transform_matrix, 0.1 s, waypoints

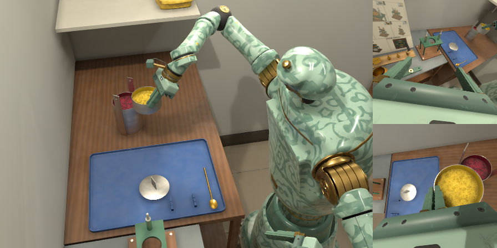R 557 -257 229, 61 9 -79, 13 -99 -2, 3. L 390 403 305, 62 -56 -55, -63 -78 8, 110. Base. Camera 623 749 1112, -13 -70 -70, -98 20 -2
right matrix: 0.784 0.131 0.606 0.557 0.094 -0.991 0.092 -0.257 0.613 -0.015 -0.790 0.229; gripper: 0.003
left matrix: 0.470 -0.625 0.623 0.390 -0.290 -0.776 -0.560 0.403 0.834 0.083 -0.546 0.305; gripper: 0.110
base: 0.000 0.000 0.000

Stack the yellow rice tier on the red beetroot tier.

right matrix: 0.782 0.167 0.600 0.554 0.131 -0.986 0.104 -0.284 0.609 -0.003 -0.793 0.222; gripper: 0.000
base: 0.000 0.000 0.001
